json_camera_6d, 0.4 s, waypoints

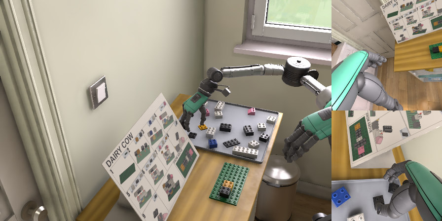R 118 61 1426, 5 84 54, -87 30 -39, 56, tips 15 11 124, 23 82 125, 6 82 125, -10 40 66, -22 39 60. L 355 99 854, 5 84 54, 100 -5 -1, 96, tips 15 12 123, 21 -106 124, 4 -106 125, -13 -107 122, -28 -104 102. Base. Camera 909, -5 -84 -54
{"right": {"position": [0.118, 0.061, 1.426], "rotation": [0.493, 0.453, -0.743, -0.869, 0.301, -0.393], "gripper": 0.056, "thumb": [0.015, 0.011, 0.124], "index": [0.023, 0.082, 0.125], "middle": [0.006, 0.082, 0.125], "ring": [-0.010, 0.040, 0.066], "little": [-0.022, 0.039, 0.060]}, "left": {"position": [0.355, 0.099, 0.854], "rotation": [-0.021, -0.542, 0.840, 0.999, -0.050, -0.007], "gripper": 0.096, "thumb": [0.015, 0.012, 0.123], "index": [0.021, -0.106, 0.124], "middle": [0.004, -0.106, 0.125], "ring": [-0.013, -0.107, 0.122], "little": [-0.028, -0.104, 0.102]}, "base": [0.000, 0.000, 0.000]}

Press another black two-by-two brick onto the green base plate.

{"right": {"position": [0.045, 0.065, 1.459], "rotation": [0.638, 0.398, -0.659, -0.769, 0.372, -0.520], "gripper": 0.055, "thumb": [0.015, 0.012, 0.124], "index": [0.024, 0.081, 0.125], "middle": [0.006, 0.082, 0.125], "ring": [-0.010, 0.040, 0.066], "little": [-0.021, 0.039, 0.060]}, "left": {"position": [0.355, 0.099, 0.854], "rotation": [-0.021, -0.542, 0.840, 0.999, -0.051, -0.008], "gripper": 0.096, "thumb": [0.015, 0.012, 0.123], "index": [0.021, -0.106, 0.124], "middle": [0.004, -0.106, 0.125], "ring": [-0.013, -0.107, 0.122], "little": [-0.028, -0.104, 0.102]}, "base": [0.000, 0.000, 0.000]}
